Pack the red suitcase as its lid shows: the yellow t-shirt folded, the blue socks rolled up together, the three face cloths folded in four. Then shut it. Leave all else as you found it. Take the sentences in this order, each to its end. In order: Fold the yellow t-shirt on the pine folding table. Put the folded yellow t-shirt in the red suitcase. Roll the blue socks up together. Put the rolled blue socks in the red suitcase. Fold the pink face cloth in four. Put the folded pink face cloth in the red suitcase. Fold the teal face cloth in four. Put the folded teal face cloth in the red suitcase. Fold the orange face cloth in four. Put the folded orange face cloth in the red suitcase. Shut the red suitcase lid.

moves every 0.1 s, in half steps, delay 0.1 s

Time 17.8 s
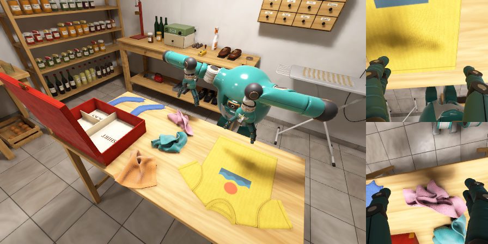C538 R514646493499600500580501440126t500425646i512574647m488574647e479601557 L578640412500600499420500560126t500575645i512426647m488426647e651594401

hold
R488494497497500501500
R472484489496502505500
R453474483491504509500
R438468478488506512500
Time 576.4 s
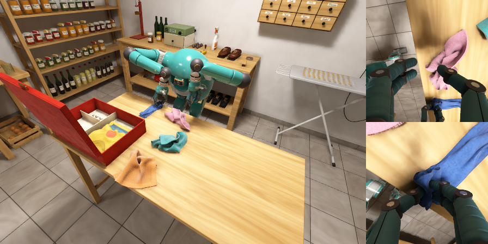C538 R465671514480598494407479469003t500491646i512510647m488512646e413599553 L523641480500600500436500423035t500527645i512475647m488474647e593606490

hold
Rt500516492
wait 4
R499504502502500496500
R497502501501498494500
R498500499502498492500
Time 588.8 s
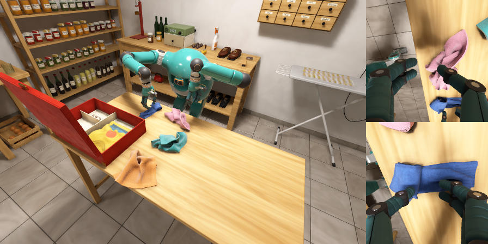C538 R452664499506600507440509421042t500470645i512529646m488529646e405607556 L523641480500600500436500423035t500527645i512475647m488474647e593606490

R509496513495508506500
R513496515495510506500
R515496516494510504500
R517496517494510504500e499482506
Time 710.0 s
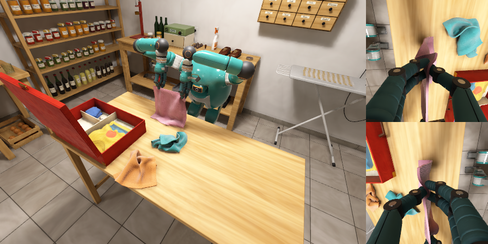C538 R470626492492598485549517586000t500493646i512504646m488504647e430586558 L507626471492598485451483414000t500507646i512497648m488496647e584582466

R512528526 L515528525
R513530524 L513530524e512502499
R512530521503500499500 L514530522503500499500
R510532520506500496500 L513530519506500496500
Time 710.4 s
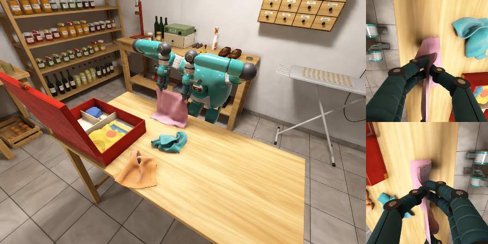C538 R473633498492599485549517586000t500493646i512504646m488504647e427588560 L511633477492599485451483414000t500507646i512497648m488496647e587583466

R511532518509500495500 L511532518509500495500
R509534518511500494500 L509536518511500494500
R508534515511500494500 L510534516511500494500
R508528512509500495500 L509528513509500495500
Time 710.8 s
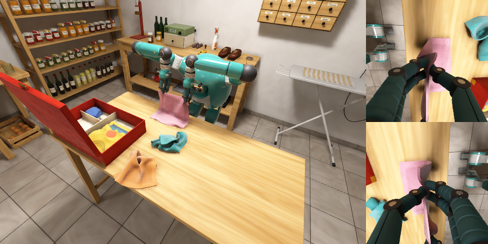C538 R475640502495600492549509587000t500493646i512504646m488504647e426591560 L513640481495600492451490413000t500507646i512497648m488496647e587587464

R505520509506500496500e497504501 L505520509506500496500
R502510505 L502510505
hold
hold
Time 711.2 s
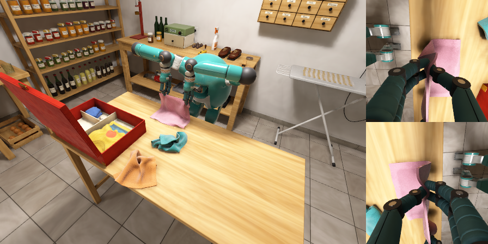C538 R476644504497600495549505587000t500493646i512504646m488504647e426591560 L514644483498600495451495413000t500507646i512497648m488496647e587588463

hold
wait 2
R502494505503500499500 L503494504503500499500
R505488509 L506488507
R508484512504500497500 L508482511503500499500
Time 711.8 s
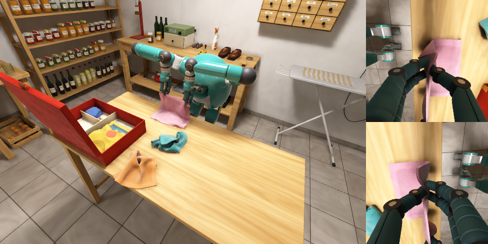C538 R477643505498600496549504587000t500493646i512504646m488504647e426591560 L515643483498600496451496413000t500507646i512497648m488496647e587588463

R508484517505500498500 L510480516505500498500
R509484519505500498500 L511482518506500496500
R511484518505500498500 L511484518
R512486521 L513488519503500499500
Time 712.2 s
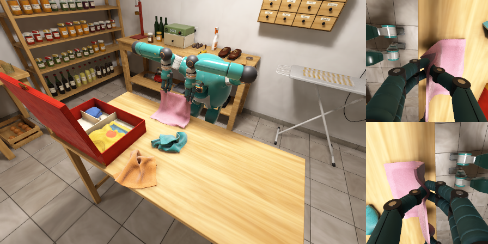C538 R479639508499600499549501587000t500493646i512504646m488504647e426590560 L517639487500600500451499413000t500507646i512497648m488496647e588587464

R512488521 L513488519
R511490523 L514490522
R511492523 L513492524
R510494520 L510494520
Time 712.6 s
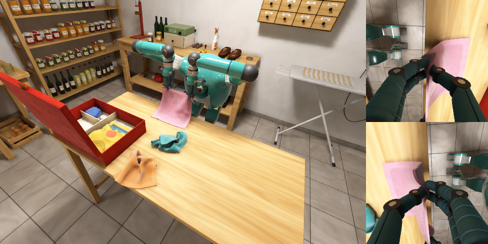C538 R482637513500600500549500587000t500493646i512504646m488504647e426588562 L520637492500600500451500413000t500507646i512497648m488496647e589585465

R508496515 L508496512
Re501490507 L506498507
R501500503
hold
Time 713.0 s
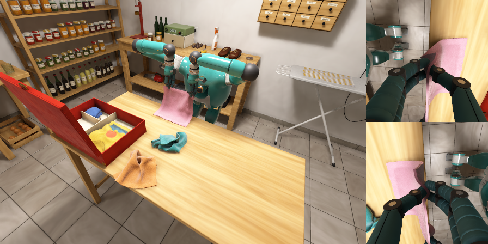C538 R483636515500600500549500587000t500493646i512504646m488504647e426587563 L521636494500600500451500413000t500507646i512497648m488496647e590584465

hold
hold
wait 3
R497508492 L498506495500498500500
R492514485500498500500 L496514489
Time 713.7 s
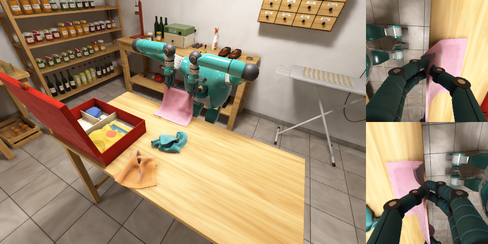C538 R483636515500600500549500587000t500493646i512504646m488504647e427587563 L521636494500600500451500413000t500507646i512497648m488496647e590584465

R490522480500496500500 L494522484500496500500
R489526477501496498500 L492526483500494500500e499506497
R489528477504496497500 L493528481504496497500
R490528480506498496500 L493526481506498496500
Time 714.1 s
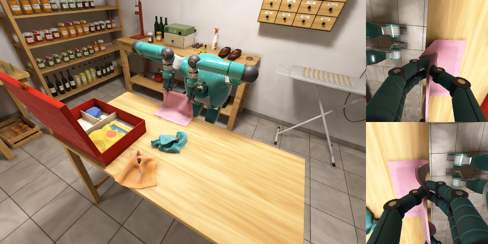C538 R481641511501600501547499588000t500493646i512504646m488504647e426589561 L519641491500600500454501411000t500507646i512497648m488496647e589586464

R491526481509500495500 L492528483511498496500
R493528481511500494500 L492528483511500494500
R492526483511500494500 L492526483511500494500
R491524482511500494500 L492524483511500494500
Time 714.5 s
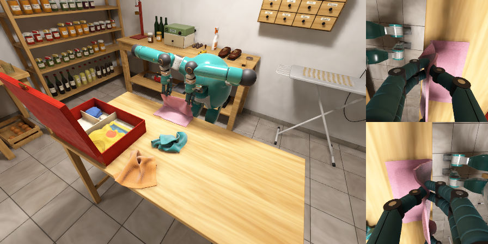C538 R479648507505599510546489588000t500493646i512504646m488504647e426595556 L518648487505599509454511412000t500507646i512497648m488496647e587591462

R491522482512500492500 L493522481513500495500
R491518481512500492500 L492520479514500493500
R490516480513500495500 L490516478512500492500
R488516479513500495500e510510478 L490516480511500494500
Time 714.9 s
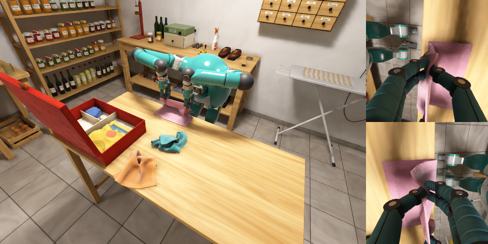C538 R477652503510598519545479587000t500493646i512504646m488504647e427599551 L516652483510598519455522413000t500507646i512497648m488496647e584596460

R490516480512500492500e510512478 L490516480511500494500
R490516478512500492500e510514478 L490516478512500492500
R489518477511500494500 L489518477512500492500
R487518476511500494500 L488518474511500494500
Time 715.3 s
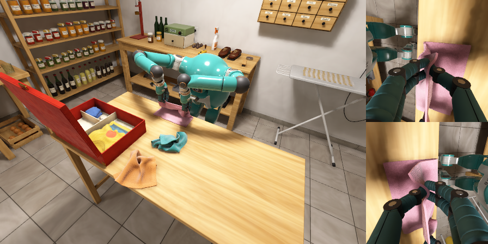C538 R475655499514595527544469584000t500493646i512504646m488504647e429601548 L514655479514595527456531415000t500507646i512497648m488496647e581599460

R487522476512500492500 L487520476513500495500
R487522476512500492500 L487522476513500495500
R487522476511500494500 L488524474511500494500
R487524476511500494500 L488524474511500494500
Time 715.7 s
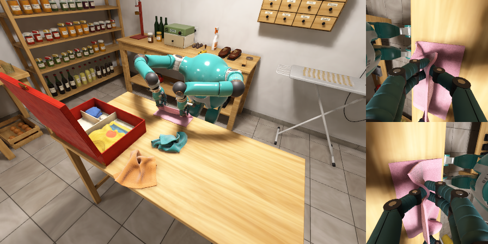C538 R473659494519591536542459581000t500493646i512504646m488504647e432606542 L511659474518591536458541419000t500507646i512497648m488496647e576604459

R490520480509500495500 L490520480509500495500
R492516485508500497500 L493516486506500496500
hold
R499502497 L499502497
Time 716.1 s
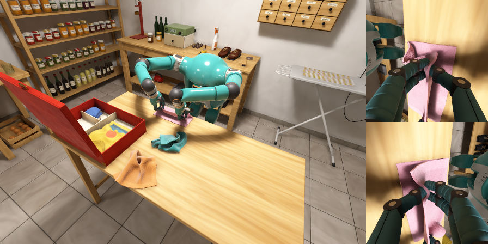C538 R471663490522588543540452578000t500493646i512504646m488504647e436610537 L509663470522588542459547422000t500507646i512497648m488496647e570609460

L500500500500500500500
hold
L501500498
R497504496 L498502495
R494506493503500499500 L498504490503500499500
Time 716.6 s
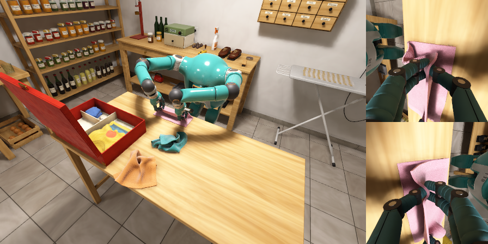C538 R471663490522588542541453578000t500493646i512504646m488504647e436610537 L509663470522588542459547422000t500507646i512497648m488496647e570609460

R492510489504500497500 L497508488504500497500
R491514487505500498500 L496512485505500498500
R492516489505500498500 L498512486505500498500
R493516490505500498500 L498512486504500497500
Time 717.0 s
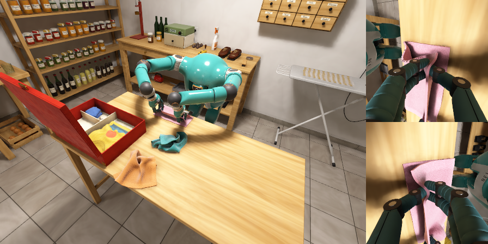C538 R469666487523586545540449576000t500493646i512504646m488504647e439613534 L508665467523586545460551424000t500507646i512497648m488496647e567612460

R493516490505502498500 L499514488504500497500
R493518492505500498500 L499514488505500498500
R494516493504500497500 L501512489505500498500
R495512496503500499500 L502510492
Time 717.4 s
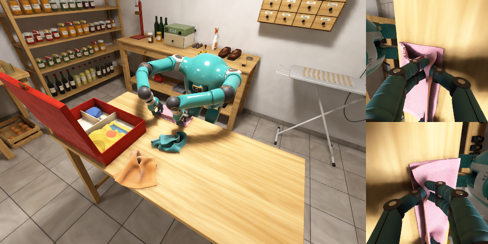C538 R468669485525584548539446575000t500493646i512504646m488504647e441616531 L508668465524584548461554426000t500507646i512497648m488496647e564615461

L502504496501500498500
hold
hold
R497498501496500503500i500481490m500478488e495486506 L502498496495500502500t500473483i500524486
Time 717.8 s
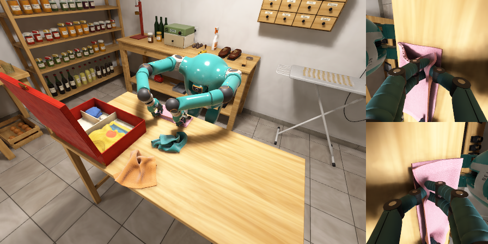C538 R468670485525584548539445574000t500493646i512504646m488504647e442617530 L508669465525584549461555426000t500507646i512497648m488496647e563615461

R496496498491500505500t500518489i500489494m500487492 L502496496491500505500t500482489i500514491m500512493
R496494498489500506500t500500497i500505499m500504498 L500494496489500506500t500500497i500496497m500496498
R496494498489500506500t500487500i500516501m500515500 L501494494489500506500t500513500i500484499m500484500
R495494497490502507500t500484500i500518501m500517500 L499494493489500506500t500516501i500482500m500482501
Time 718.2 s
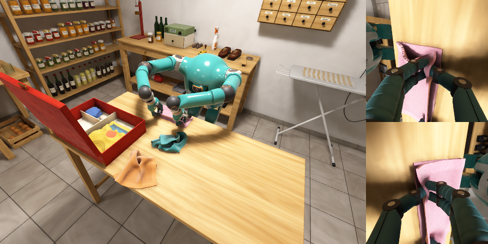C538 R467670485522588542540452578003t500489645i512509645m488509646e439614533 L507668464523588542459548422002t500510644i512492646m488491646e566613460

R498494495490500507500t500486501i500514501m500514501 L496494494488500508500t500515501i500485500m500485501
R498494495489500506500t500494500i500506500m500506500 L497492496489500506500t500506500i500493500m500494500
R498494495489500506500t500499500i500501500 L497492496490500507500t500501500i500499500m500499500
R497492496489500506500t500501500 L497492496490500507500
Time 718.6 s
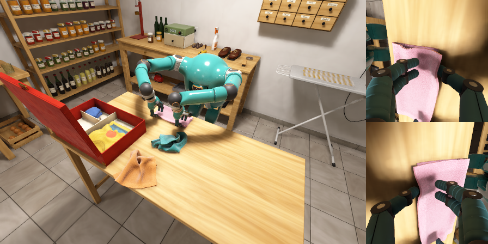C538 R467669484519591536542459581028t500477645i512522646m488522647e438612534 L507667463519591536458540419028t500523645i512478646m488478647e568611460

R497492496489500504500 L497492496490500507500m500501500
R498494499 L498494499494500504500
hold
hold
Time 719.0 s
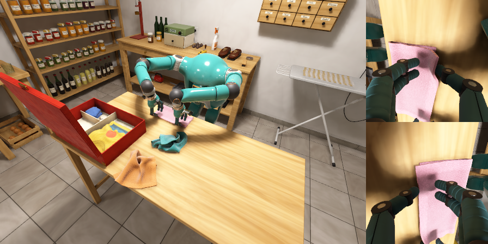C538 R466667483516594531543465583027t500478645i512521646m488521646e436610536 L506666462516594531456534417027t500522645i512479646m488479647e570609460

L498508495502498496500t500496500i500503500m500504500
L497514492504498495500t500495500i500504500m500505500
L497514492506500496500t500495500i500504500m500505500
L498510495508500497500t500495500i500504500m500505500
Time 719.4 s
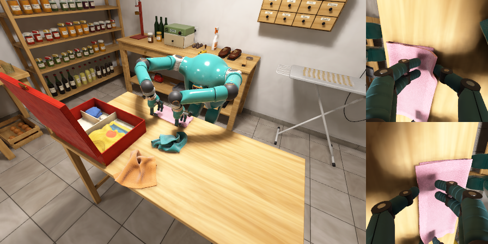C538 R466667483517594531543465583027t500478645i512521646m488521646e436610537 L506668461517593533458537417020t500519645i512482646m488482647e569610460

R500500500499500502500 L499506497508500497500t500495500i500504500m500505500
L498504499506500496500t500495500i500504500m500505500
Lt500495500i500504500m500505500
R500500500 Lt500495500i500504500m500505500
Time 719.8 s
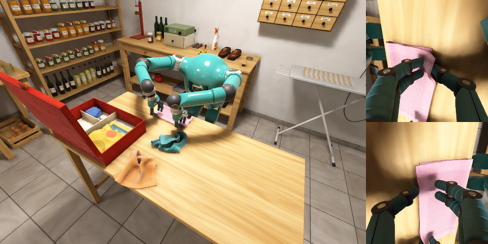C538 R466667483516594530543466583027t500478645i512521646m488521646e436610537 L506669460520591537458542419009t500513645i512486646m488488647e566612461

Lt500495500i500504500m500505500
Lt500495500i500505500m500505500
Lt500495500i500505500m500506500
Lt500494499i500505500m500507499
Lt500498499i500506500m500508499
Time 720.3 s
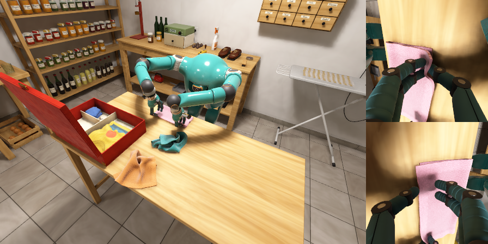C538 R466667483516594531543466583027t500478645i512521646m488521646e436610537 L506669460520591537459542419000t500509647i512491648m488492648e565612461

Li500507499m500504498
Li500508499
Lt500489496i500507497m500509496
Lt500479490i500514492m500517492
Lt500471483i500521488m500524488
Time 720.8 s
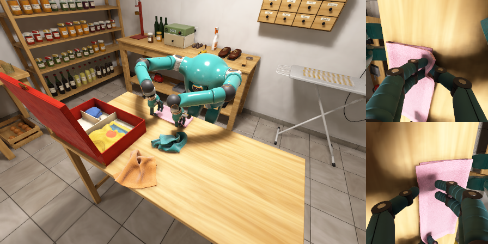C538 R466667483516594531543466583027t500478645i512521646m488521646e436610537 L506669460520591537459542419000t500510647i512494648m488493648e565612461

Lt500470481i500522487m500525486
hold
L500498500
L501492503
L502484505496500503500
L505478509494500504500
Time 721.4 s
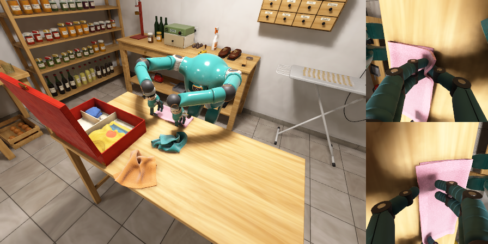C538 R466667483516594531543466583027t500478645i512521646m488521646e436610537 L506667461519591536458541419000t500508646i512495647m488494647e566611460

L506476511492500503500e518472499
L508480512492502503500
L507482514493502506500
L510484520494500504500
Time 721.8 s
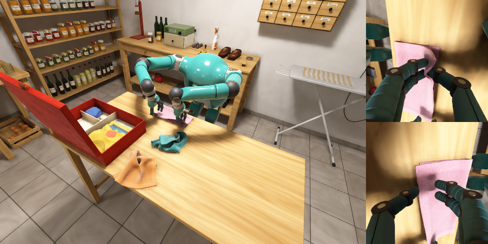C538 R466667483516594531543466583027t500478645i512521646m488521646e436610537 L507663464516594531456535417000t500508646i512495647m488494647e571606460

L511482523494498504500
L515486525492500503500
L513490524494500504500
L509494518496500503500
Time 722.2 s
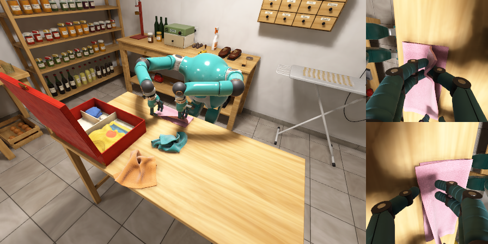C538 R466667483516594531543466583027t500478645i512521646m488521646e436610537 L510660468514596526456529415000t500508646i512495647m488494647e575603460

L505498509
L502506501503500499500
L500514496506500496500
L498518495509500495500
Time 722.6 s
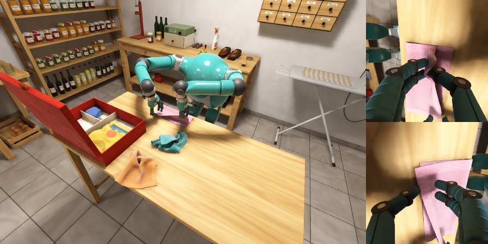C538 R466667483516594531543466583027t500478645i512521646m488521646e436610537 L511660469514596526456529415000t500508646i512495647m488494647e577602459

L498520495509500495500
L497518492509500495500
L497516492509500495500
L497516492508500497500
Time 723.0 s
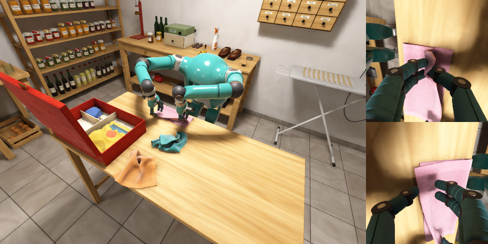C538 R466667483516594531543466583027t500478645i512521646m488521646e436610537 L510664468517593533457538418000t500508646i512495647m488494647e574607459

L497516492506500496500
L495516491507500494500
L495516491509500495500
L495512491506500496500
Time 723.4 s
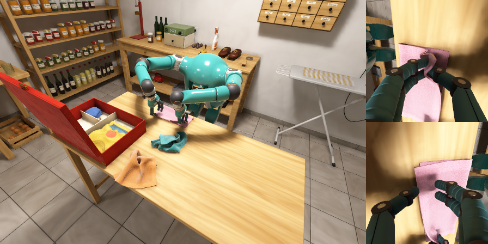C538 R466667483516594531543466583027t500478645i512521646m488521646e436610537 L509667466520590538458543420000t500508646i512495647m488494647e571609459

L497508492504500497500
hold
hold
hold
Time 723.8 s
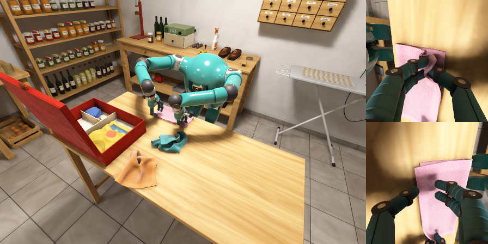C538 R466667483516594531543466583027t500478645i512521646m488521646e436610537 L509669465522589540459546421000t500508646i512495647m488494647e568612460

L499498497496500503500t500472483i500520489m500523488
L496496494493500506500t500484490i500509494m500512493
L494494493490500507500t500504497i500492498m500493498
L496494494489500506500t500515499i500483500m500483499
L496494494489500504500t500517501i500482501m500482500
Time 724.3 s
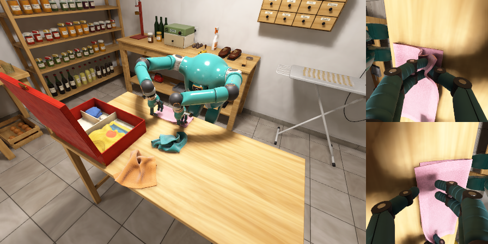C538 R466667483516594531543466583027t500478645i512521646m488521646e436610537 L508668464518592535458540419002t500510644i512491645m488492646e570610459

L497494492489500504500i500488501m500487501
L496492494491500505500t500505500i500496500m500495500
L496492494490500507500t500501500m500499500
L496492494490500507500t500499500
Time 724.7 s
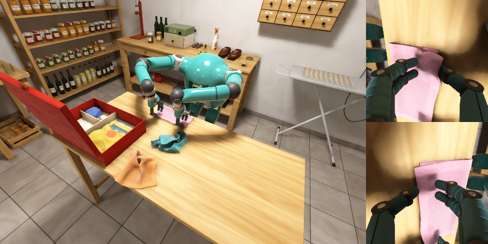C538 R466667483516594531543466583027t500478645i512521646m488521646e436610537 L507667463516594529457533416031t500525646i512477646m488477646e571608459

L497490496491500505500
L497492496494500504500
hold
hold
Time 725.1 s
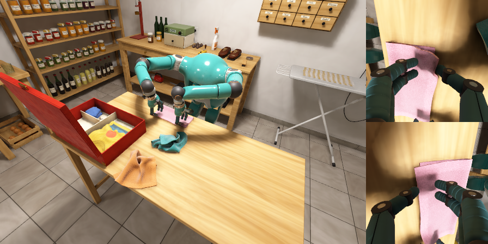C538 R466667483516594531543466583027t500478645i512521646m488521646e436610537 L507665462512597523455526414030t500524646i512477646m488477646e573606459

hold
R501492498497506501500t500495500i500505500m500505500 L498498495498504499500t500503500i500497500m500497500
R502484496494512504500 L496494489497508501500
R504476497493516506500 L492490485496512503500m500498500
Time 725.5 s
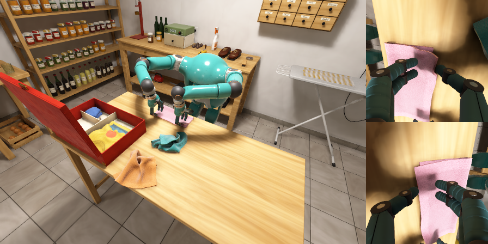C538 R466666482516594529546467582031t500475645i512523646m488524646e436609537 L506665461512597522454525415033t500525646i512476646m488475646e573606459

R506474496490518507500 L491488482495514502500
R506478496490520507500 L493488486494514504500
R506484496490522507500 L499490493496516505500
R513490495493524506500 L502492496497518505500
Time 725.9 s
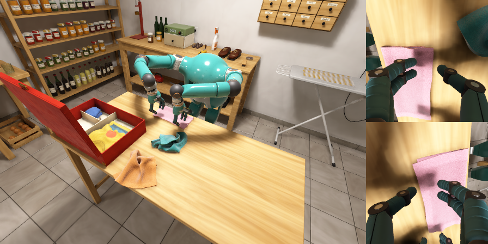C538 R467661482515597520559475577036t500473645i512526646m488526646e434606540 L505662458512598518445521419036t500527646i512474646m488474646e571605460

R515492496495524506500 L504494497497520505500
R519492498496524505500 L503494499497520505500
R522494499496524505500e502482505 L503494499499520506500
R526494501496522505500 L504494502499520506500e509490500
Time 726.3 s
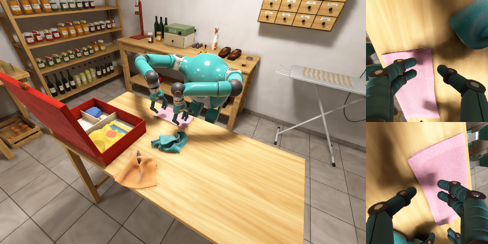C538 R472660481513598512574482565036t500473645i512526646m488526646e434602541 L505661457510598514431517429036t500527646i512474646m488474646e573604460

R528494502496522505500 L504496500499520506500
R530494503496524505500 L504494502499520506500
R532498502496524505500 L504496502498520504500
R534496503496524505500 L504496502497520505500
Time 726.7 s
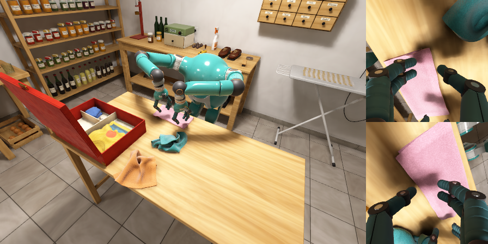C538 R477659481512599508584486553036t500473645i512526646m488526646e434600542 L506660457508599512422514439036t500527646i512474646m488474646e575603460

R536496503496524505500 L504496502499520506500
R536496503496522505500 L504496502499520506500
R536498503496522505500 L504496502499520506500
R536498503496524505500 L505498503499520506500
